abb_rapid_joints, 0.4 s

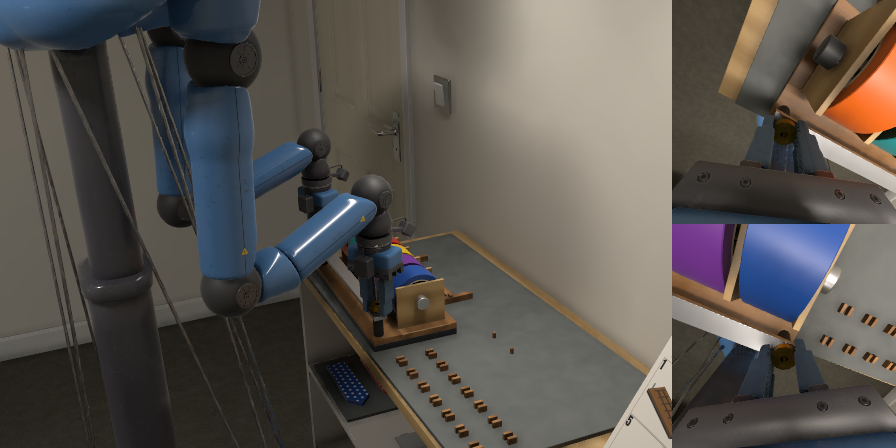R joints -21 -11 120 0 -109 168, 338 -115 97, 0 0 -100, 55 -84 0, 28. L joints 7 -12 121 0 -109 -168, 349 249 97, 0 0 -100, 32 -95 0, 27. Torso joints 801. Base. Camera -153 -1403 814, 29 88 -37, 94 -33 -7
T_ROB_R: MoveAbsJ [-21.1,-11.5,120.4,0.2,-108.8,168.1], vmax, fine, tool0;
T_ROB_R: g_MoveTo 28.2;
T_ROB_L: MoveAbsJ [7.1,-12.4,121.3,0.2,-108.8,-168.3], vmax, fine, tool0;
T_ROB_L: g_MoveTo 26.9;
Set_torso [801.3];
Set_base [0.0,0.0,0.0];

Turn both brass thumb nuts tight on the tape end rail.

T_ROB_R: MoveAbsJ [-20.9,-11.6,120.4,0.2,-108.7,168.8], vmax, fine, tool0;
T_ROB_R: g_MoveTo 43.2;
T_ROB_L: MoveAbsJ [7.1,-12.4,121.2,0.2,-108.8,-169.1], vmax, fine, tool0;
T_ROB_L: g_MoveTo 41.9;
Set_base [0.1,-0.1,0.0];
